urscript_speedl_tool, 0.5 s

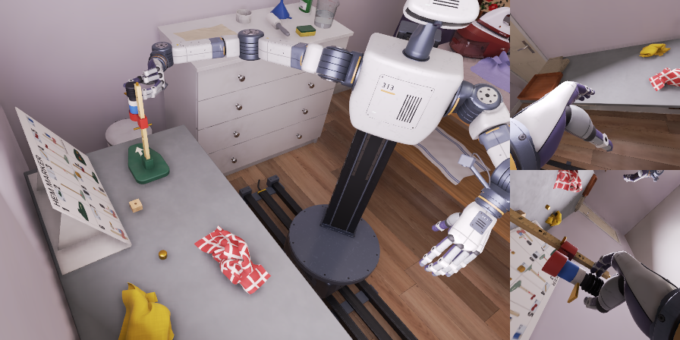R -296 701 1012, -66 -2 -75, 75 -8 -66, 49, tips 12 14 124, 24 77 126, 7 77 125, -10 42 59, -22 41 53. L 480 703 506, -29 94 17, 50 0 87, 96, tips 15 12 123, 21 -106 124, 4 -106 125, -13 -107 122, -28 -104 102. Base. Camera 991, 7 70 71, 99 -10 0

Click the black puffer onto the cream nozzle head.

speedl(in_tool([-0.011, -0.003, 0.002, -0.01, -0.08, 0.05]), a=5) # right
rq_move(157) # right
set_thumb([0.002, 0.013, 0.000]) # right
set_index([0.000, -0.013, 0.000]) # right
set_middle([0.000, -0.010, 0.000]) # right
set_ring([0.000, -0.003, 0.013]) # right
set_little([0.001, -0.005, 0.012]) # right
speedl(in_tool([0.000, 0.000, 0.000, 0.00, 0.00, 0.00]), a=5) # left
rq_move(0) # left
set_thumb([0.000, 0.000, 0.000]) # left
set_index([0.000, 0.000, 0.000]) # left
set_middle([0.000, 0.000, 0.000]) # left
set_ring([0.000, 0.000, 0.000]) # left
set_little([0.000, 0.000, 0.000]) # left
set_base([0.000, 0.000, 0.000])
